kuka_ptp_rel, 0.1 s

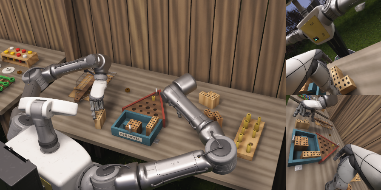R joints 85 67 -62 117 92 -61 12, 626 -140 160, 8 -5 -100, 53 85 0, 52, tips 11 4 134, 16 98 136, 7 47 80, -11 44 71. L joints 67 62 -42 112 133 -105 -76, 484 216 90, 0 0 -100, 88 47 0, 70, tips 9 8 134, 16 -110 135, 7 -47 80, -11 -43 71. Torso joints 578. Base. Camera -431 -839 1188, 62 51 -60, 61 -79 -4

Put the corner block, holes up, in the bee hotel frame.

R: PTP_REL {A1 -0.92, A2 0.12, A3 0.71, A4 -1.96, A5 2.74, A6 -0.13, A7 -7.33}
R: GRIP(51.9)
L: GRIP(70.5)
